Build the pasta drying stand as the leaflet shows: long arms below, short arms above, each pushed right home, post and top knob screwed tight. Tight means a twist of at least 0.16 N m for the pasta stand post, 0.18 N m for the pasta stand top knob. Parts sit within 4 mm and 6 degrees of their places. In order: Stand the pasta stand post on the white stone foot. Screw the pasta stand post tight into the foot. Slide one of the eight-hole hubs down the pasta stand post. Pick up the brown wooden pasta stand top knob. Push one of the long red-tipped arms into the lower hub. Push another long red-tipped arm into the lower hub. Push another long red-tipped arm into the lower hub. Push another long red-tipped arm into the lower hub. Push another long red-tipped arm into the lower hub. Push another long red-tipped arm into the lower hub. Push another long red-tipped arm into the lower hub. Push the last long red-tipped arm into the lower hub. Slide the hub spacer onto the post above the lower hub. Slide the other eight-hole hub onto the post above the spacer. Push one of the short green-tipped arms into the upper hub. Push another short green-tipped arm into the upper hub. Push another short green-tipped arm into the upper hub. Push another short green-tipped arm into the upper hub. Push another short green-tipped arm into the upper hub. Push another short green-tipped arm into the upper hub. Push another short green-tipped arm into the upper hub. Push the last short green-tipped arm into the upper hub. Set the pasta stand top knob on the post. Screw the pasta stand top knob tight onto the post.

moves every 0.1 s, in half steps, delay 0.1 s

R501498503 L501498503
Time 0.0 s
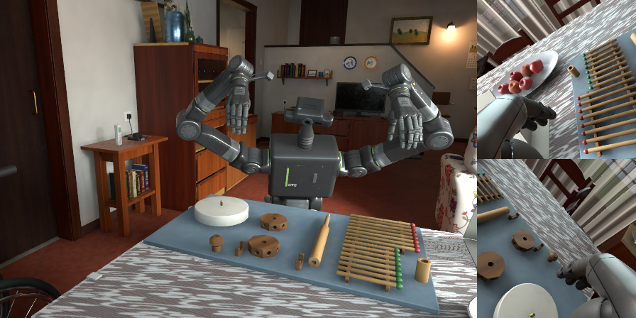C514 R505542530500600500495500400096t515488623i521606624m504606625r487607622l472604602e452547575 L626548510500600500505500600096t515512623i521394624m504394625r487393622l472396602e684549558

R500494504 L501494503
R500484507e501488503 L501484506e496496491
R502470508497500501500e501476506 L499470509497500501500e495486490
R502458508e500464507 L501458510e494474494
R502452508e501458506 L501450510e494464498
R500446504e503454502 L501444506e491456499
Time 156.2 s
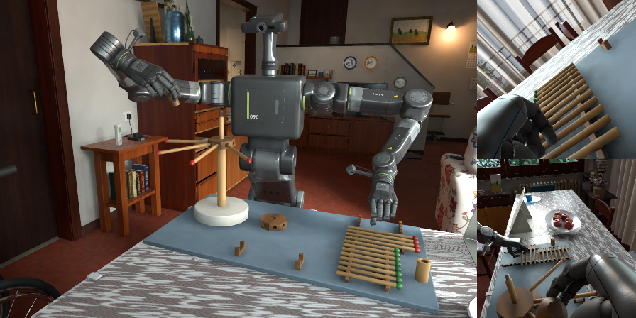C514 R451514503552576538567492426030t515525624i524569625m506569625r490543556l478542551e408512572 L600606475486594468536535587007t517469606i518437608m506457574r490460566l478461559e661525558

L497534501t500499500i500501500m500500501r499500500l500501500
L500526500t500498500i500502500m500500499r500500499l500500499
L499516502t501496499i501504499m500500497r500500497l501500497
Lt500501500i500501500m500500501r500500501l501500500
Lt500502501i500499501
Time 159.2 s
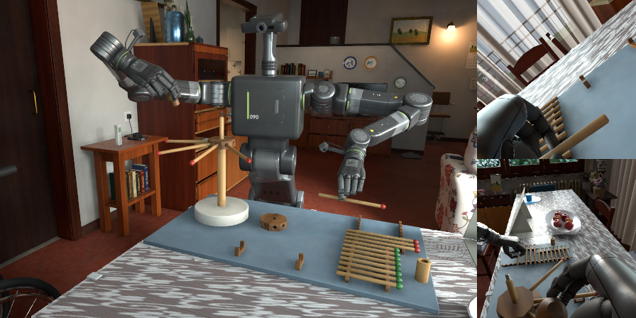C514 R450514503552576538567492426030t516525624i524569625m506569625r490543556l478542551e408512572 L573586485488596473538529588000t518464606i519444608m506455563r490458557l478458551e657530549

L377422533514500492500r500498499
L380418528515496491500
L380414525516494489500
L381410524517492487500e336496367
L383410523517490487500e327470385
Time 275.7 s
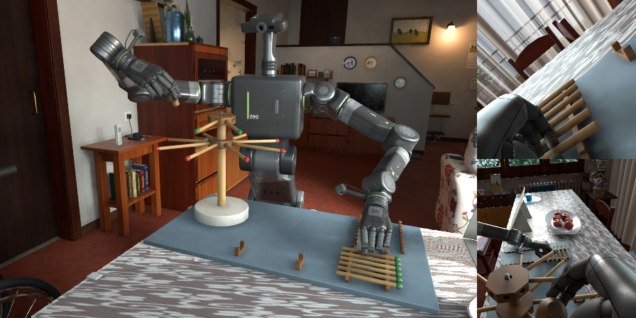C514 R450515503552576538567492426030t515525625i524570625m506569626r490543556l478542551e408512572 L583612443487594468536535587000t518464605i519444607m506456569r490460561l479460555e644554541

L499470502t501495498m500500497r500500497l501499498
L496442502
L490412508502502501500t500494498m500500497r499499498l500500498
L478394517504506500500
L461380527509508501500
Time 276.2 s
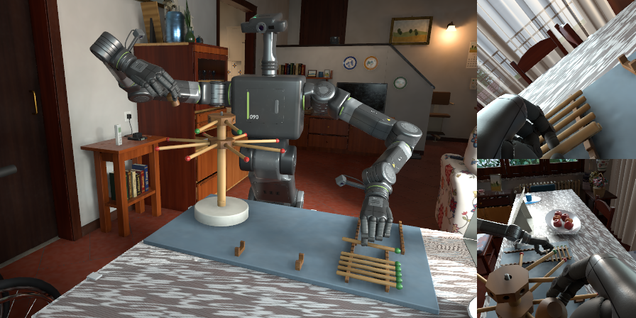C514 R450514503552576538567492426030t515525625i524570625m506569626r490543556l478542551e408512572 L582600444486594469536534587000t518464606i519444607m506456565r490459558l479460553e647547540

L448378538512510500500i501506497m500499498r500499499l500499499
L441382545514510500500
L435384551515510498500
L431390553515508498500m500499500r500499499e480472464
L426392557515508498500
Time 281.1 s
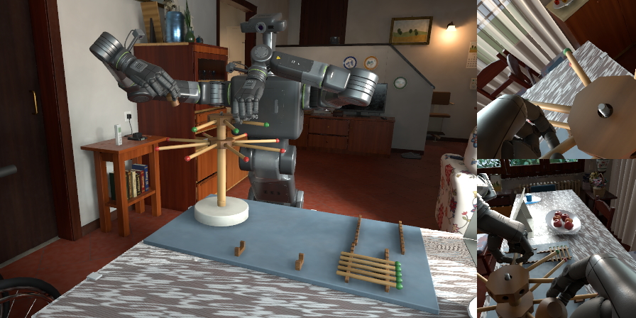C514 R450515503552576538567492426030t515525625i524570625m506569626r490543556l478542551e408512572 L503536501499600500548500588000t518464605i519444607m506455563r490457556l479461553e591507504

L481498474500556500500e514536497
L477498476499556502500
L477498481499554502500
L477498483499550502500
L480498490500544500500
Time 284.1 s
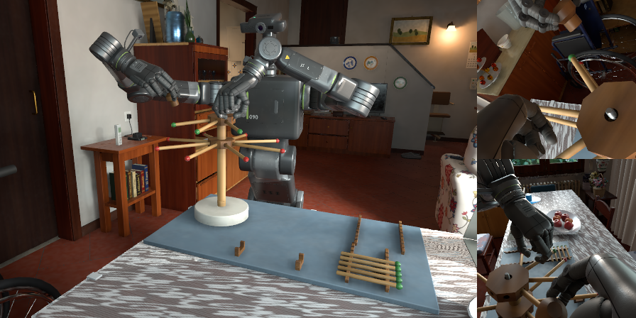C514 R450515503552576538567492426030t515525625i524570625m506569626r490543556l478542551e408512572 L498529490498600500593502538007t518469606i518437608m506457574r491460566l479461559e593514504

L613506427501502517500e604542519
L618538423502500520500e612554529
L617562425500496519500
L607578433498490518500
L601592438498484515500
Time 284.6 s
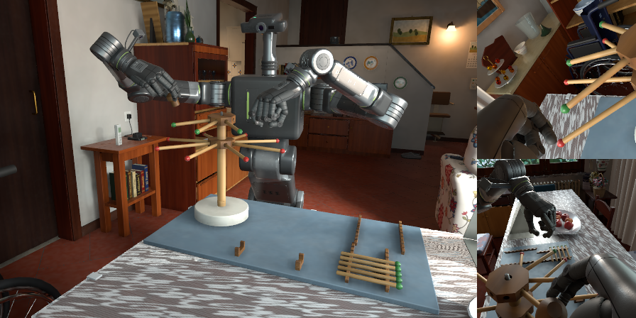C514 R450515503552576538567492426030t515525625i524570625m506569626r490543556l478542551e408512572 L525538472482598500590516540008t518469606i518437608m506457574r491460566l479461559e619527511

L594600446496478514500
L592606449495472511500
L589608453495466508500
L587608453494462506500e559526556
L587608453492460505500e550518551
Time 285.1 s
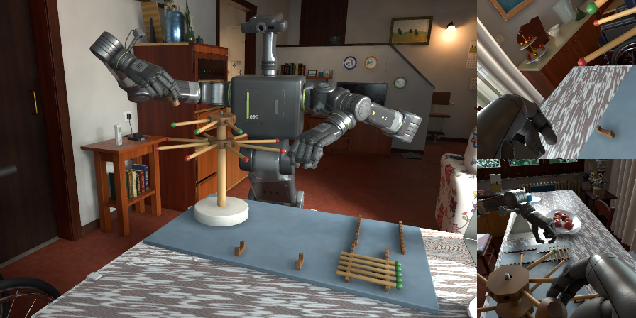C514 R450514503552576538567492426030t515525625i524570625m506569626r490543556l478542551e408512572 L546564459474596491576526559008t518469606i518437608m506457574r491460566l479461559e637539525

L590606451492458502500
L590602451490456501500
L592598449490456501500
L594598449489454498500
L592596449489456498500
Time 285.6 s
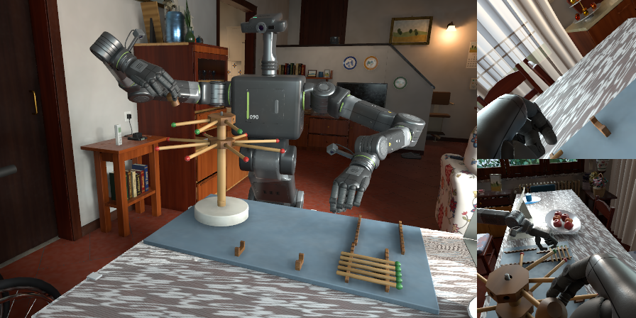C514 R450514503552576538567492426030t515525625i524570625m506569626r490543556l478542551e408512572 L569590446480595476550531581008t518469606i518437608m506457574r491460566l479461559e644544535

L577588454490464496500
L555578466493476496500
L532552480495488497500
L512524493
L503504499498498499500
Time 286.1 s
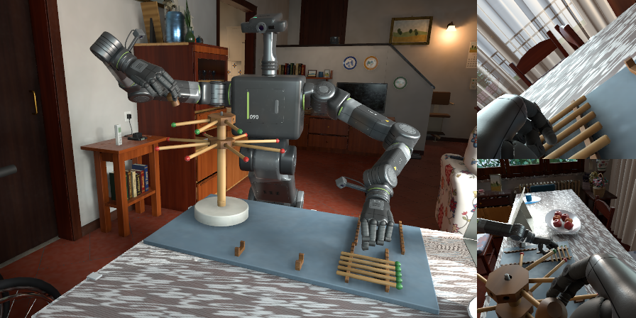C514 R450515503552576538567492426030t515525625i524570625m506569626r490543556l478542551e408512572 L582606438486594468536535587008t518469606i518437608m506457574r491460566l479461559e642552537

hold
hold
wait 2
L499496502
L497496501
hold
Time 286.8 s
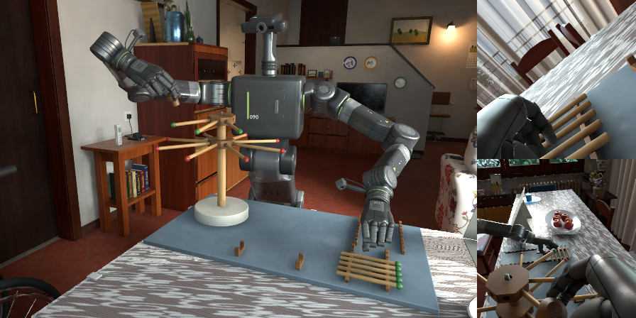C514 R450514503552576538567492426030t515525625i524570625m506569626r490543556l478542551e408512572 L581606438487594468536535587008t518469606i518437608m506457574r491460566l479461559e642553537

hold
hold
L499512502t500499500
L499526502t500497499i501503499m500500499r499500499l500500499
L499532502t499500500i500501500m500500501r499500500l500499500
L499526502t500498499i500502499m500500499r500500499l500500499
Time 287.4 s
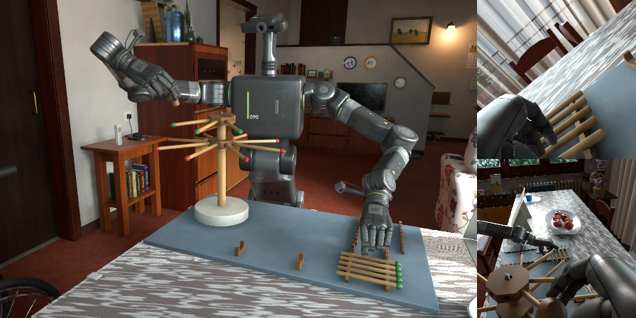C514 R450515503552576538567492426030t515525625i524570625m506569626r490543556l478542551e408512572 L581610438487594468536535587005t518467606i518438607m506457574r490460566l479461559e640555537

L499514502t500496499i500504499m500500497r500500497l500500498
Lt500500501i500501500m500499500r500500501l501500500
L501500503t500499500i500502500m499500500r500499500l501500500
Lt500502501i500498502m500500502r500500502l500500502
Ll500500501
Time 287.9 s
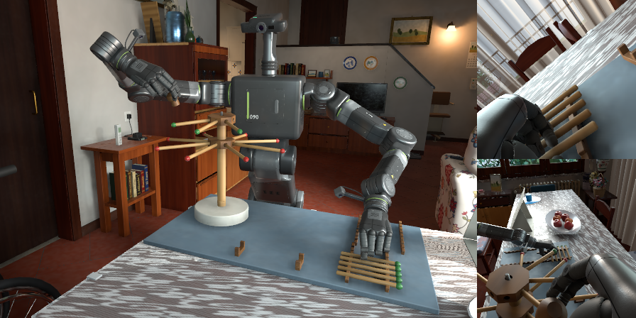C514 R450514503552576538567492426030t515525625i524570625m506569626r490543556l478542551e408512572 L581612438487594467536535587003t518466606i518440607m506457573r490460565l479461559e640556537

hold
Lt500496501i500504501m500500501
Lt500495500
Li500505500
Lt500502499i500501499
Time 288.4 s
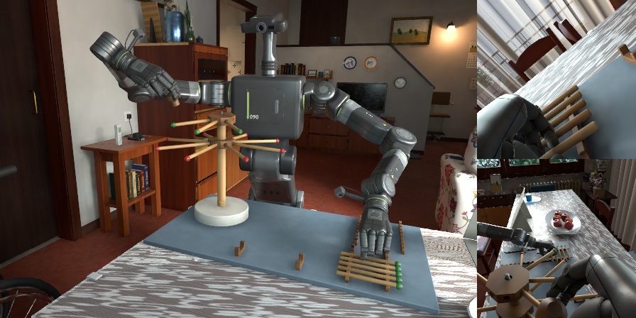C514 R450515503552576538567492426030t515525625i524570625m506569626r490543556l478542551e408512572 L581612438487594467535535587000t518464607i518442608m506457574r490460566l479461559e640556537

Lt500500498i500503498m500500499r500500499l500500499
Lt501496497i501505497m500500497r500500497l500500497
Ll501500497
Lt501494498i501505498m500500497r500500497
Lm500500497r500500497l501499498
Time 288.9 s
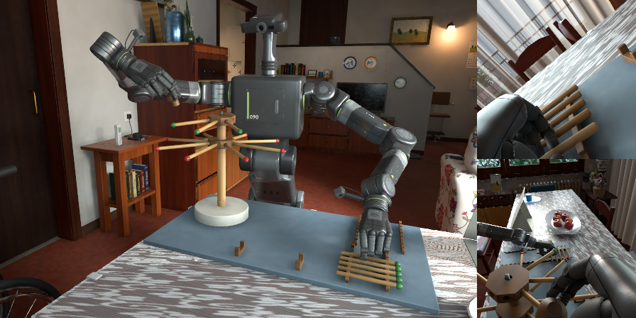C514 R450514503552576538567492426030t515525625i524570625m506569626r490543556l478542551e408512572 L581612438487594468535535587000t518464606i519444607m507457571r490460563l479461556e640556537

Lm500500497l501500498
L499488502t500495498m500500497r500500497l500500498
L499468502i501505498m500500497r500500497l500500498
L497440505500502500500
L490412512502504501500m500500497r500499497l500499498
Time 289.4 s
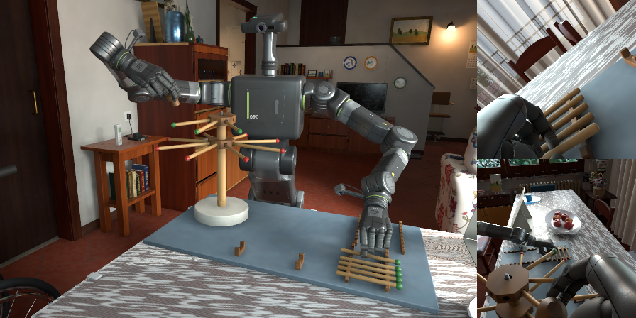C514 R450515503552576538567492426030t515525625i524570625m506569626r490543556l478542551e408512572 L581607438487594468536535587000t518464606i519444607m507457566r490460559l479460553e641554537

L478392524504506500500
L465382537507508500500
L453378548510510499500t501494497m500499498r500499499l500499499
L447380557511512498500e509452489
L441382562511512498500e501460484
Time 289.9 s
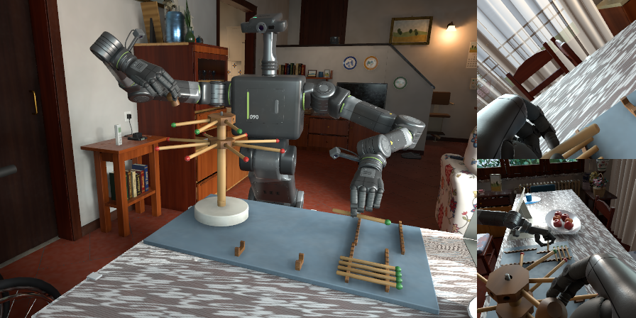C514 R450514503552576538567492426030t515525625i524570625m506569626r490543556l478542551e408512572 L572580447485595474542530586000t518464606i519444607m507456563r490459557l478459551e646542536

L437388566512510496500m500499500r499499499e492466476
L433396569514508497500
L428400573513506494500
L423404577513504494500
L418408581513500491500
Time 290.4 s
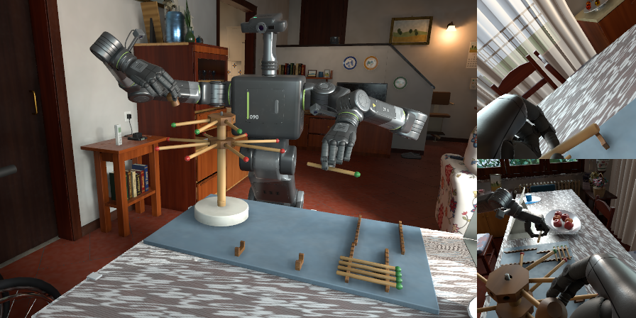C514 R450514503552576538567492426030t515525625i524570625m506569626r490543556l478542551e408512572 L556555464488598485548519586000t518464606i519444607m507455563r490458556l478459551e640536528

L415416581513498491500
L410420582513494491500
L407428583513492491500e392454427
L402434583511490490500e380444431
L397444584509488489500e378418442
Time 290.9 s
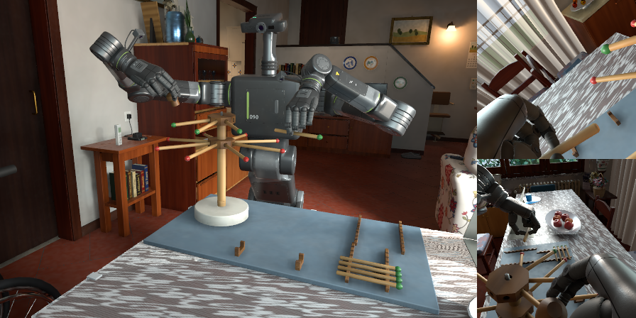C514 R450514503552576538567492426030t515525625i524570625m506569626r490543556l478542551e408512572 L534537484495600494544507589000t518464606i519444607m507455563r490458556l478459551e618527511

L395458583509486489500e386394459
L404478572508486491500e401390477
L428504554e432422492
L456520531503496499500e462466497
L483516513e481488500
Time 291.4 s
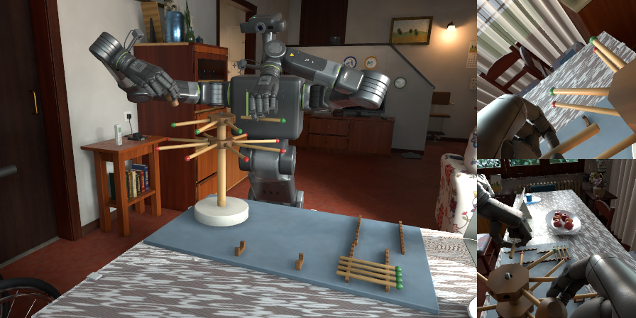C514 R450515503552576538567492426030t515525625i524570625m506569626r490543556l478542551e408512572 L514534499502600499537500593000t518464606i519444607m507455563r490458556l478459551e597507505

hold
hold
L503498502
Lr500499500l501501501
hold
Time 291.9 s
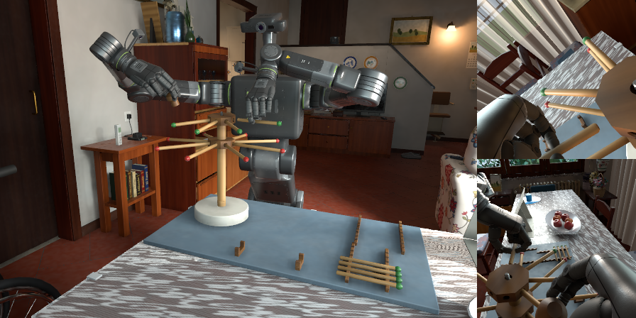C514 R450515503552576538567492426030t515525625i524570625m506569626r490543556l478542551e408512572 L513535500501600500536500593000t518464606i519444607m507455563r490457556l479459552e597507505

hold
Ll501501501
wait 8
L504498500
L506498502
hold
hold
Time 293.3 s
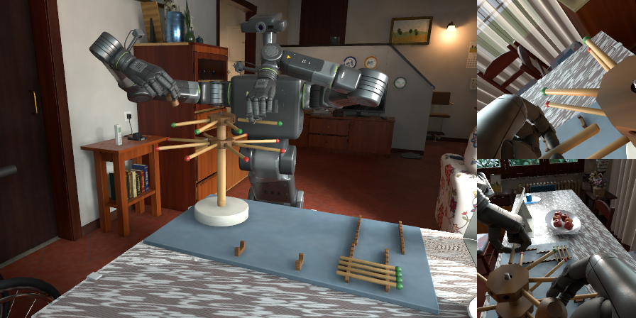C514 R450515503552576538567492426030t515525625i524570625m506569626r490543556l478542551e408512572 L514535499501600500536500593000t518464606i519444607m507455563r490457556l479460552e597507505

hold
L496500502498494499500e491492499
L490500505498490499500e481482500
L483500508500490500500e476476501
L478498512500496500500e473478502
L474498514e471482501
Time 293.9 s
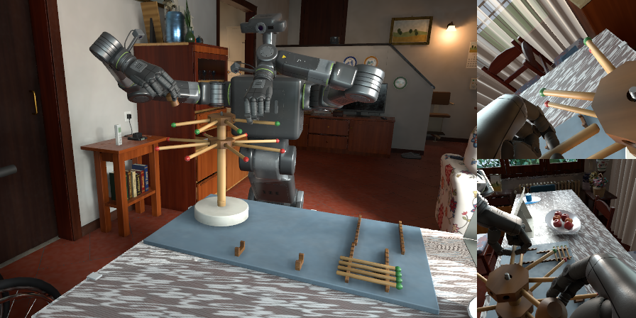C514 R450515503552576538567492426030t515525625i524570625m506569626r490543556l478542551e408512572 L510536500502600499531500595000t518464606i519444607m507455563r490457556l479460552e593503505

L471498515e467488500
L473500513
L475498510500502500500
L486498500500512500500
L492496490500524500500
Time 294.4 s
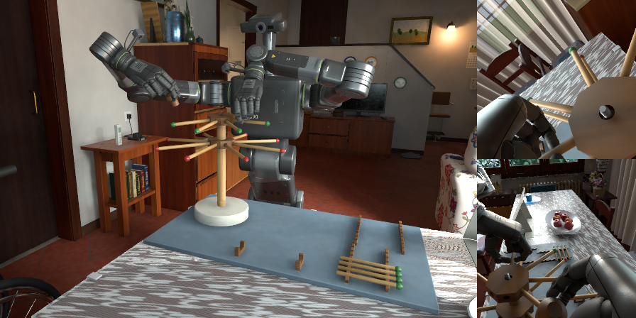C514 R450515503552576538567492426030t515525625i524570625m506569626r490543556l478542551e408512572 L504536503502600499534500594000t517463605i519444608m507455563r490457556l479460552e587502505

L491496480499538502500
L487498475499548502500
L483500475500556500500
L479498477500556500500
L477498481500554500500
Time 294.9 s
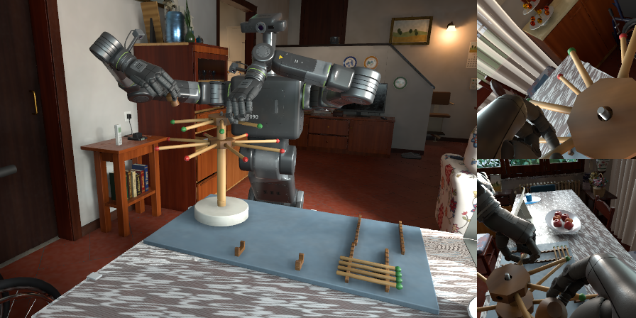C514 R450515503552576538567492426030t515525625i524570625m506569626r490543556l478542551e408512572 L500535497502600499568500573000t517463605i519444608m507455563r490457556l479460552e592507505

L477498483499550502500
L480498487501544503500
L484498492501536503500
L489500495500526500500
L492502497500518500500
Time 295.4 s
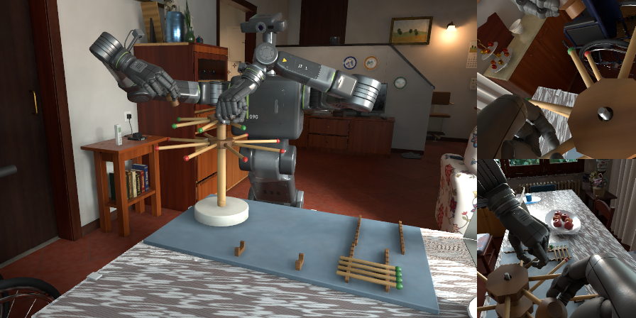C514 R450515503552576538567492426030t515525625i524570625m506569626r490543556l478542551e408512572 L495536493501600498589500545000t517463605i519444608m507455563r490457556l479460552e591511504

L496502500499510502500
hold
hold
L503498502500500500500
hold
hold
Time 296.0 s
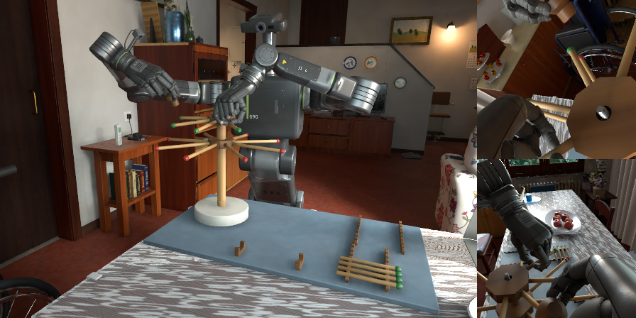C514 R450515503552576538567492426030t515525625i524570625m506569626r490543556l478542551e408512572 L494536493500600498591500542000t517463605i519444608m507455563r490457556l479460552e591512504

Lt501496498i501504498l500501501
Lt500499499i500501499l500500501
Lt500501500i500499500l500499500
Lt500501500i500499500l500499500
Lt500502501i500498500
Lt500503501i499498500
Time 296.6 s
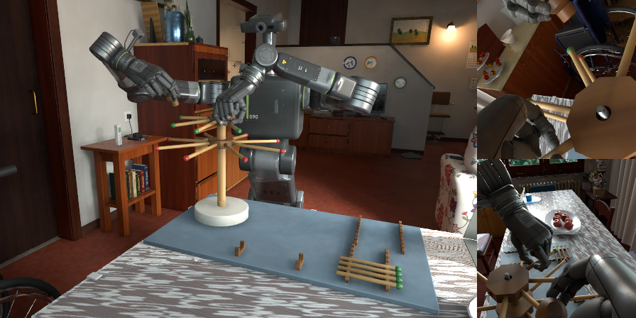C514 R450515503552576538567492426030t515525625i524570625m506569626r490543556l478542551e408512572 L494536493500600498591500542001t517464605i519442608m507455563r490457556l478460553e591512504

Lt500505501i499496500
Lt500503500i499496500m500501502r500501501
Lm500501505r500500503l501501504
Lm500502507r500502506
Lm500501507r500501504l500500502
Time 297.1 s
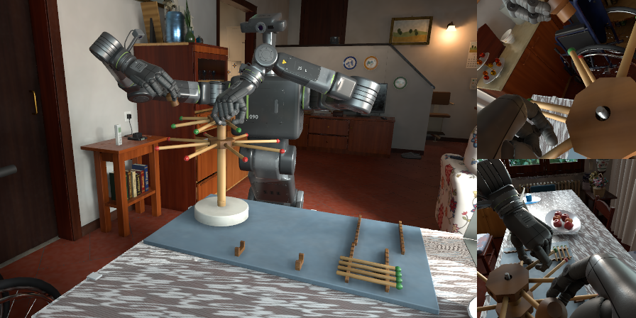C514 R450515503552576538567492426030t515525625i524570625m506569626r490543556l478542551e408512572 L494536493501600498591500542007t517469606i518437608m507456566r490458559l478461555e591512504

Lm500500506l500500502
L503494502r500500502
L503478502l501501503
L507458500r500500502l501500502
L530444486500500504500r500500502
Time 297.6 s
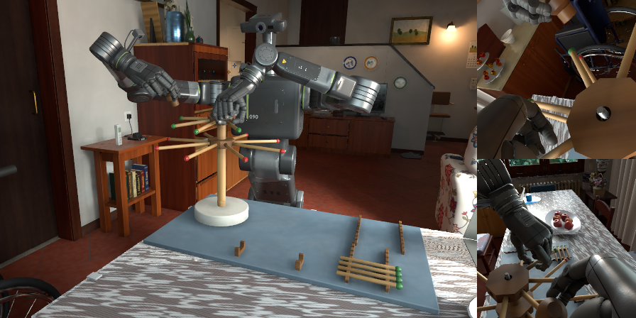C514 R450515503552576538567492426030t515525625i524570625m506569626r490543556l478542551e408512572 L494534493500600498591500542007t517469606i518437608m507456574r490459563l479461558e591511504

L560448469501500510500l500500501
L593480450504500517500
L611516438504498519500r500501501
L613548430503496518500
L605564432501492517500
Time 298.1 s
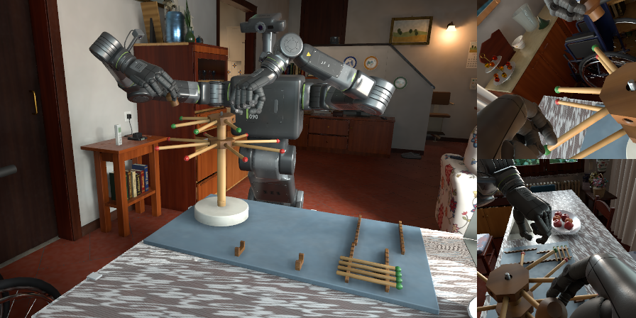C514 R450515503552576538567492426030t515525625i524570625m506569626r490543556l478542551e408512572 L512529483490599500590510543007t517469606i518437608m507456574r490459565l478461560e611518508

L595576437500490514500
L590584436501486513500e581554544
L587590437500484512500e571544545
L585592438499482509500
L581594440497480508500
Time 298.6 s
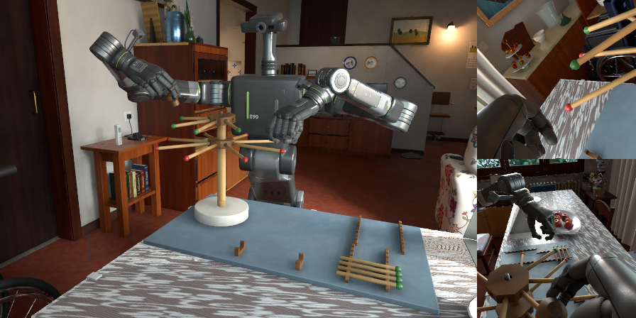C514 R450514503552576538567492426030t515525625i524570625m506569626r490543556l478542551e408512572 L534549467478598498583519552007t517469606i518437608m507456574r490460566l478461560e630531518

L578594441496476507500
L578596441494474506500
L577594442493472503500
L577594442492470502500
L577594442490466501500
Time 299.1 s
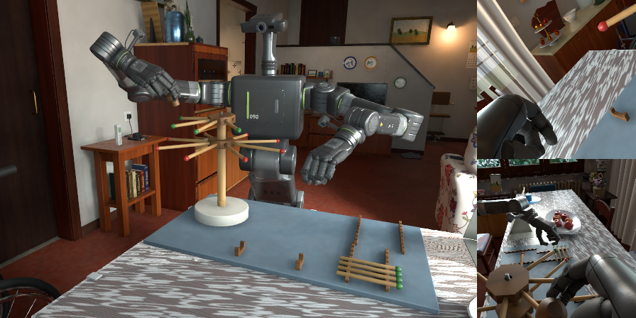C514 R450514503552576538567492426030t515525625i524570625m506569626r490543556l478542551e408512572 L554575450475596489568526569007t517469606i518437608m507456574r490460566l478461560e638539527

L579594443488462500500e513524520
L580592444488460497500e506524516
L581590447488460497500
L577586450485460498500
L557576463488468497500
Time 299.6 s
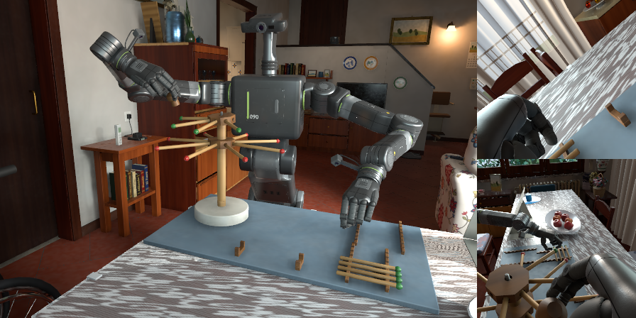C514 R450514503552576538567492426030t515525625i524570625m506569626r490543556l478542551e408512572 L572595437482595474546531583007t517469606i518437608m507456574r490460566l478461560e640546531

L537558476492480497500
L516530489
L507510497498496499500
L499498502
hold
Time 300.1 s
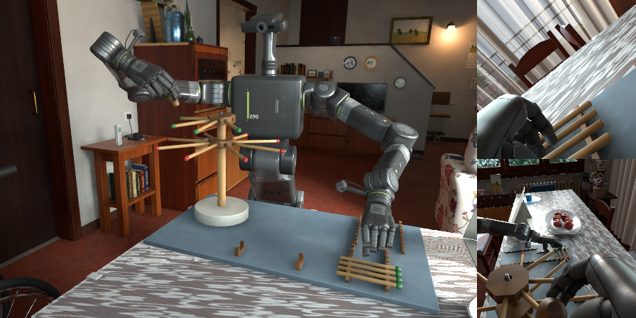C514 R450514503552576538567492426030t515525625i524570625m506569626r490543556l478542551e408512572 L580606432487594468536535587007t517469606i518437608m507456574r490460566l478461560e638552532

hold
L497510501497500501500t500499500i500502500
L494524501t501496499i501504499m500500499r500500499l501499498
L493532503t500499500i500501500m500500501r500500501l501500500
L496526502r500500501
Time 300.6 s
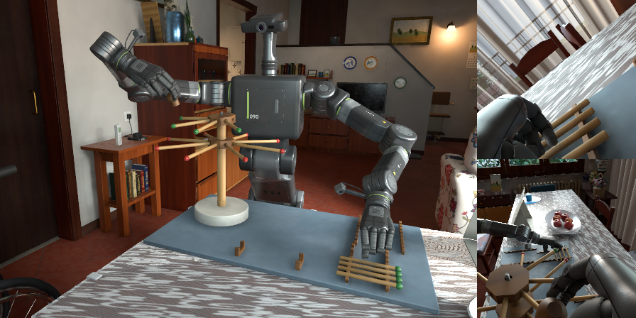C514 R450515503552576538567492426030t515525625i524570625m506569626r490543556l478542551e408512572 L579610432486593467536536586003t517466606i518440607m507456573r490460565l479461559e636554532

L499514502t500501501r500500501l500500501
L501504503
hold
hold
hold
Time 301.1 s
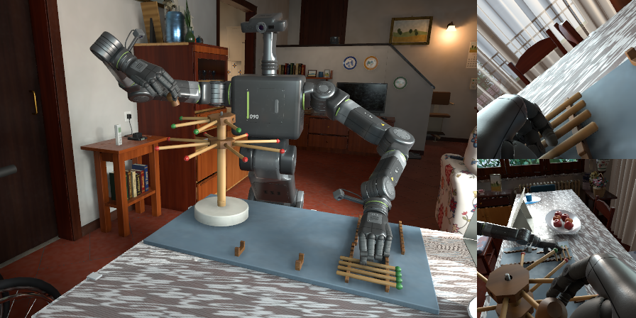C514 R450514503552576538567492426030t515525625i524570625m506569626r490543556l478542551e408512572 L579612432486593467536536586005t517467607i518439608m507457574r490460566l479461560e636555533

Lt500495500i500505501
hold
L500500500i501505500
Lt500502499i500501499
Lt501500498i501503498m500500499r500500499l500500499
Lt501497497i501505497m500500497r500500497l500500497
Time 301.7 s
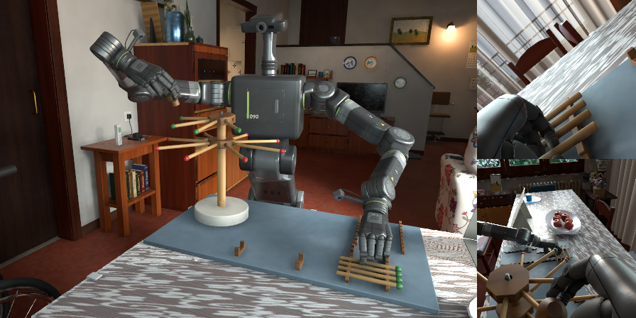C514 R450515503552576538567492426030t515525625i524570625m506569626r490543556l478542551e408512572 L579612432486593467536536586001t518465606i519443607m507457574r490460566l479461560e635555532

Lt501494497l501500497
Lm500500497r500500497
Lt500494498i500505499m500500497r500500497l501499497
Li501505498m500500497
Lm500500497r500500497l500500498
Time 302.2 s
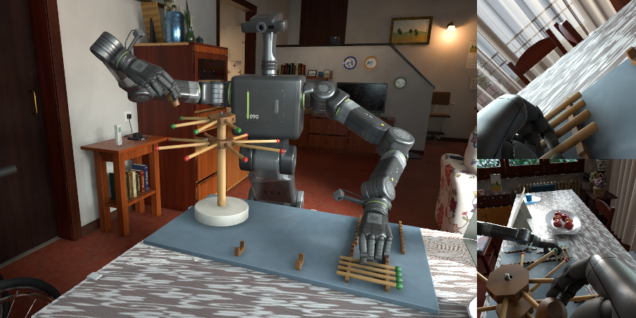C514 R450514503552576538567492426030t515525625i524570625m506569626r490543556l478542551e408512572 L579612432486593467536536586000t518464606i519444607m507456569r490460561l479460555e635555532

Lm500500497r500500497l500500498
L499486502
L499466502m500500497r500499497l500499498
L494434506500500500500
L486408515503500499500
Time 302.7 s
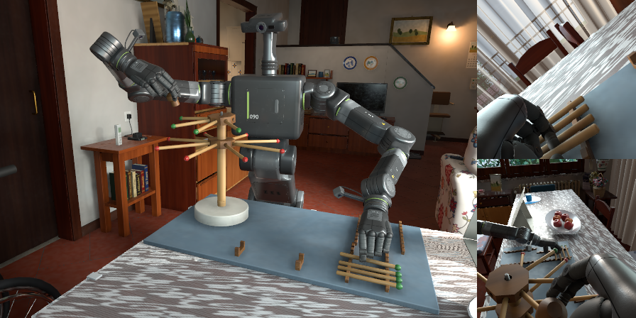C514 R450515503552576538567492426030t515525625i524570625m506569626r490543556l478542551e408512572 L578606432486593467536536586000t517464606i519444607m507456565r490459557l479459552e637553533

L470390528506502499500m500499498r499499499l500499499
L458382540509502496500
L446376551510502495500e510454488
L441380560510502495500t501494497r500498499e502458482
L439386566512502496500e495462478
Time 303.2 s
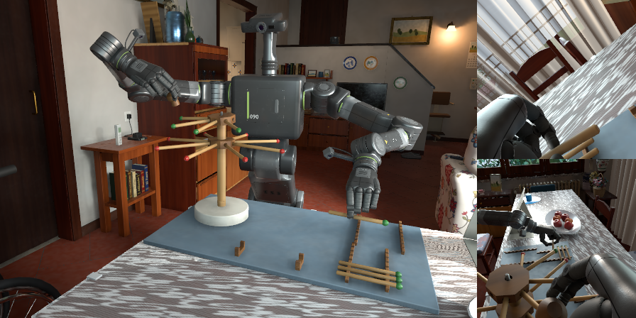C514 R450514503552576538567492426030t515525625i524570625m506569626r490543556l478542551e408512572 L568579442489596473537529588000t517464606i519444607m507455563r490458556l478458551e641543531

L439390573513502494500
L438394579515502495500
L435400584513502494500
L430406588514502492500
L426412590514500492500
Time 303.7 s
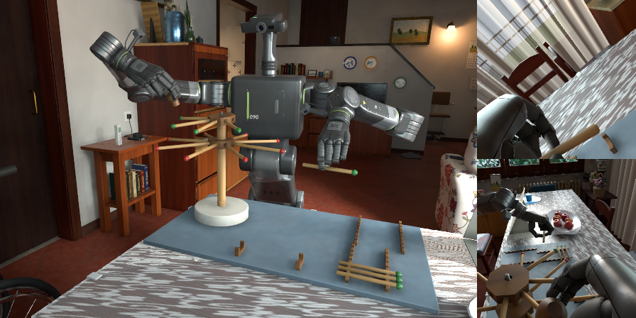C514 R450514503552576538567492426030t515525625i524570625m506569626r490543556l478542551e408512572 L553555462493598484540518590000t517464606i519444607m507455563r490457556l478458551e635536523

L422416593514500492500
L419422593513500491500e419456441
L415428593513500491500
L408432593510498492500e392436446
L400442590510498492500e393410456
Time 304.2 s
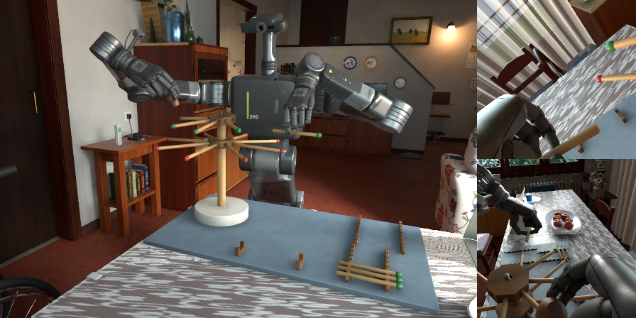C514 R450515503552576538567492426030t515525625i524570625m506569626r490543556l478542551e408512572 L533537484499600493540506592000t517464606i519444607m507455563r490457556l478458551e615525509

L393458586509498494500e400384472
L406484570508498495500e418392488
L429510552504498498500e432438495
L460520529e457482496
L483514513e481500497
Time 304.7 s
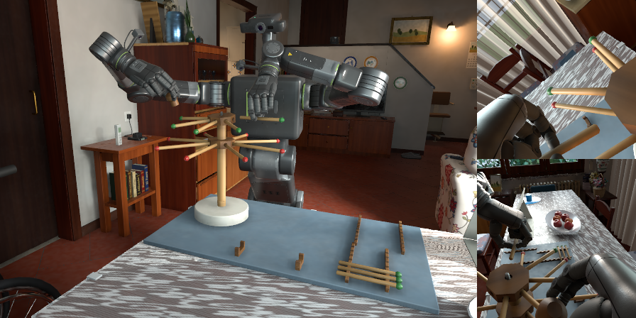C514 R450514503552576538567492426030t515525625i524570625m506569626r490543556l478542551e408512572 L513534499504600498538501592000t517464606i519444607m507455563r490457556l478458551e596506505

Le496500500
hold
L503498502
Lt502494497l501501501
hold
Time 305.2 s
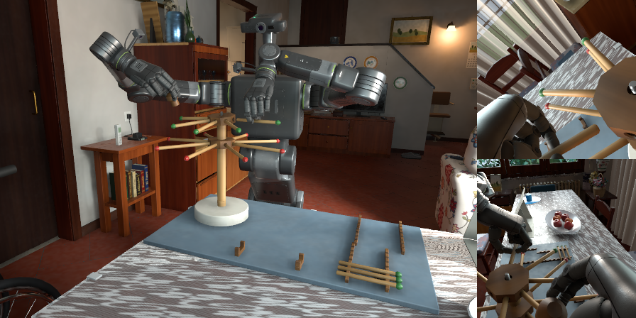C514 R450515503552576538567492426030t515525625i524570625m506569626r490543556l478542551e408512572 L512535499503600498538501592000t518464606i519444607m507455563r490457556l478459551e596506505

hold
Lt501494497l501501501
hold
Ll501501501
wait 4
L500496500499500497500
L497494501499500494500
